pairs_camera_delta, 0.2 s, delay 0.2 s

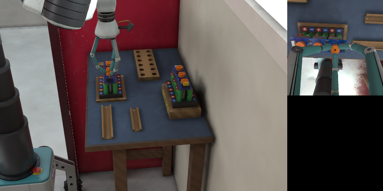R -127 -91 1414, 0 84 55, -36 51 -78, 19, tips 0 -16 199, 14 8 199, -14 8 200. Camera 804, -1 -84 -55

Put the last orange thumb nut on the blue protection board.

position x=+0 y=+7 z=+5 rotation rx=+0.0 ry=+0.0 rz=-0.1 grip=-15 thumb thumb_x=+0 thumb_y=+7 thumb_z=-2 index index_x=-10 index_y=-5 index_z=-3 middle middle_x=+12 middle_y=-6 middle_z=-4
